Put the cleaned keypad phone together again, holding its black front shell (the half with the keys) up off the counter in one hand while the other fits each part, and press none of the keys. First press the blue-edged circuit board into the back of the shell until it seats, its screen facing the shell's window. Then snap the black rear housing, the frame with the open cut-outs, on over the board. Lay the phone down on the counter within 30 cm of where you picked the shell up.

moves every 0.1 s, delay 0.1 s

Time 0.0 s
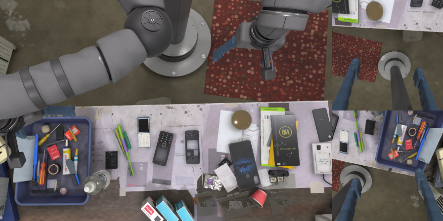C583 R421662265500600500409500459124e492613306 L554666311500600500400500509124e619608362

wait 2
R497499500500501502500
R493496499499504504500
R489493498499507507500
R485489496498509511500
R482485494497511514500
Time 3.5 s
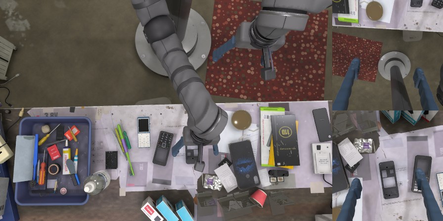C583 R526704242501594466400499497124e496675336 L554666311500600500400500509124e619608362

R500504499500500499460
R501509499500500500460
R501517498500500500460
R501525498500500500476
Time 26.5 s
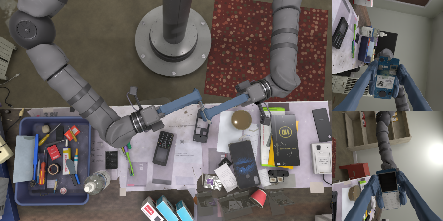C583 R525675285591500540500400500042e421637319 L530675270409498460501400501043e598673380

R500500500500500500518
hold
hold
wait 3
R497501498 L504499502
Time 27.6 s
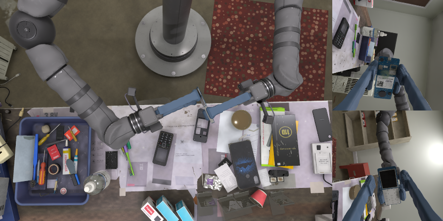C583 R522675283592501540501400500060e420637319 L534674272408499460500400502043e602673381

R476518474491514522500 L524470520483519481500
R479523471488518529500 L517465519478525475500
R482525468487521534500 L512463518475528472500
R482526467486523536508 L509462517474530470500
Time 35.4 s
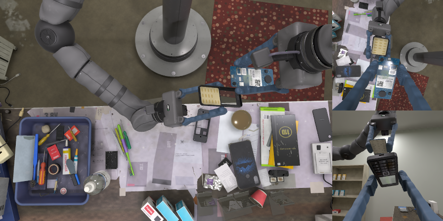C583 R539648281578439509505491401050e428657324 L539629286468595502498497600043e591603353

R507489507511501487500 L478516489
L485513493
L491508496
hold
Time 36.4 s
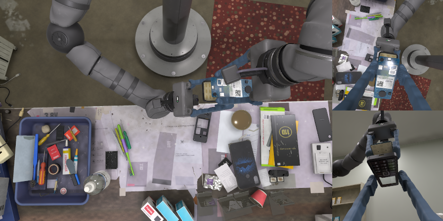C583 R541645283571430502504500400050e431660326 L533635282468595501498498600043e585605352

L498509500501500503500
L497510500501500503500
L498509499
L498508499
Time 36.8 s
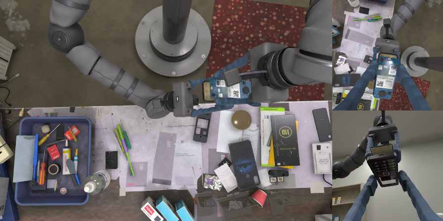C583 R541645283571430502504500400050e431660326 L532637283465594502498497600043e586607352

L499507500
hold
L500503500
L500501500
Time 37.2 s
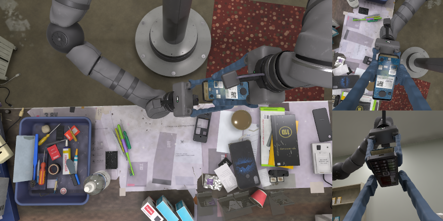C583 R541645283571430502504500400050e431660326 L532639282464593503498496600043e586609352

hold
hold
L500500500500500500511
hold
L500500500
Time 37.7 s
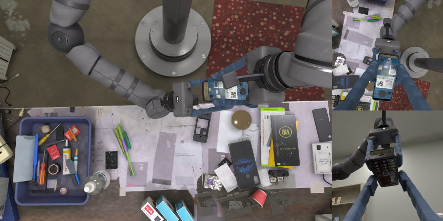C583 R541645283571430502504500400050e431660326 L532640282464593503498496600043e586609352

hold
hold
L500499500
L500497500
L502496500500500499500
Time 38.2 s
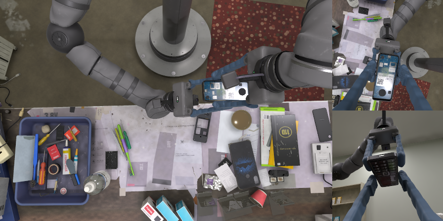C583 R541645283571430502504500400050e431660326 L532639282464593503498496600054e586609352

L504495500499500497500
L508497500499500494500
L511500500499499491500
L514504500499499489500
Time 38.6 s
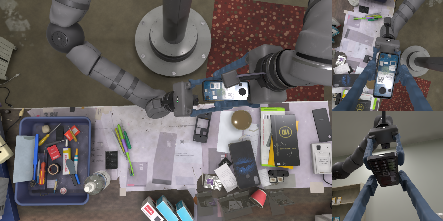C583 R541645283571430502504500400050e431660326 L533638282468595502498497600054e586607352

L514506500499499488460
L513507501499500490500
L509506501499500492500
L506505501
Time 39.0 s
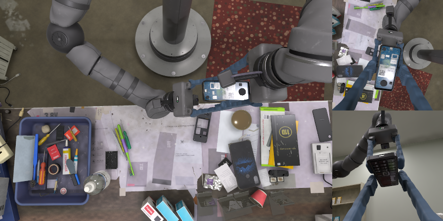C583 R541645283571430502504500400050e431660326 L537640282479598501497499600043e585606352

hold
L501501500
hold
hold
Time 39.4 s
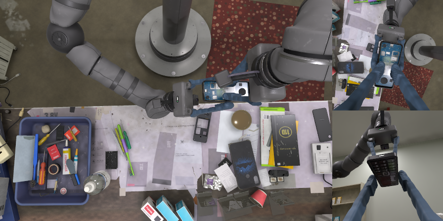C583 R541645283571430502504500400050e431660326 L539641283482598500497499600014e586606352

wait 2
L500501500
R500499500 L500503500
L499505500
R501498500 L499507500
R501496500 L498508500
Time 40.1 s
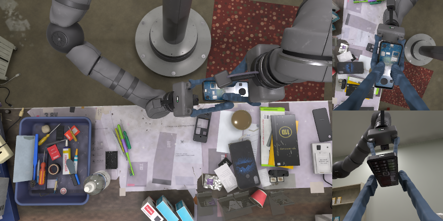C583 R541645283571430502504500400050e431660326 L538642283482598500496499600014e586607352

R501495500 L499508500
R501493500 L499508500
R501491500 L499509500
R502490500 L499510500
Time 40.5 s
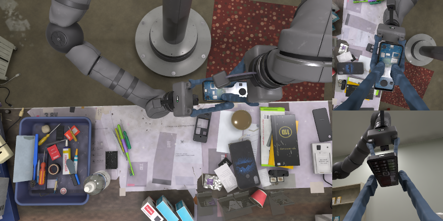C583 R541645283571430502503501400050e430660326 L538643283482598500497499600014e586608352

R502489500 L499511500
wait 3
R502491500 L499508500
R501493500 L500505500
R500497500 L501499500
R496500499499501499500 L503493500
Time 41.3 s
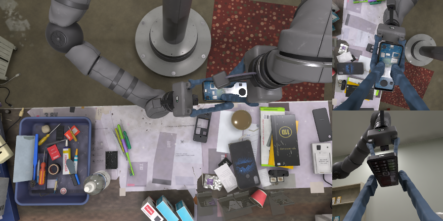C583 R541645282571430502503501400050e430660326 L538643283482598500497499600014e586608352

R486503495499503499500 L511486502500497500500
R473505489500505499500 L519483503499493500530
R456506483500509500500 L528488505499486501500
R443502477500512500500 L532501505498479502540
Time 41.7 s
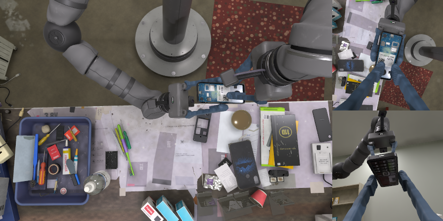C583 R534646280571429499499500400050e427660327 L543638283482598498490500600014e591606353

R433500473500514500500 L525522502498473503540
R429499471500514500500 L514542498498470504540
R430499472500514499500e466482514 L500558494498468504530e520549508
R433498473500513499500 L492567492497468504500
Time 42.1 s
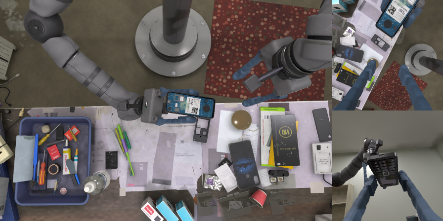C583 R512646271570430488484500401050e414655333 L549648283480598490460502592058e603615356

R445498478500511499500 L487572491497467503500
R459499483500509499500 L486574490497467503500
R476499490 L485574490497467503500
R488499495 L485574489496468503500
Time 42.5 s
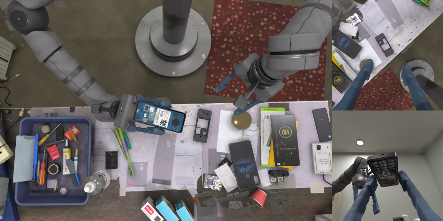C583 R497645265568429481473500404050e408651335 L545672280483596480430502571068e603631358

R496500498500501500500 L485574488496468503500
L486574487496468504500
R500500500 L487572487496468504500
L488567488496470503500
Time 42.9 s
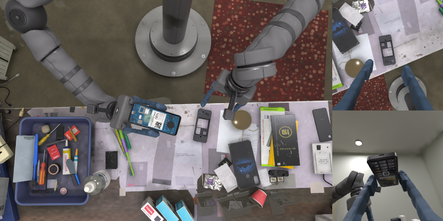C583 R496645264568429481472500404050e408651335 L540695276488595472410501543068e598644361

L490554490497476502500
L493541492498482501500
L496524495498489501500
hold
